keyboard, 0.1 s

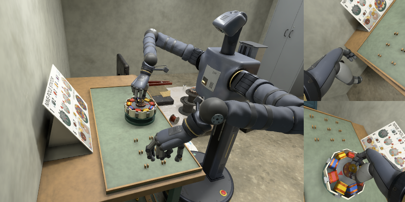R -13 503 909, 0 100 0, -46 0 -89, 24, tips 15 27 124, 24 65 126, 5 65 125, -10 43 56, -22 42 51. L 82 453 456, 0 100 0, 100 0 -5, 62, tips 15 -8 124, 24 -85 125, 6 -85 125, -10 -40 66, -21 -39 60. Base. Camera 628, 4 48 87, 100 -9 0

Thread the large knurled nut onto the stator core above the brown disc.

R> e10 x15
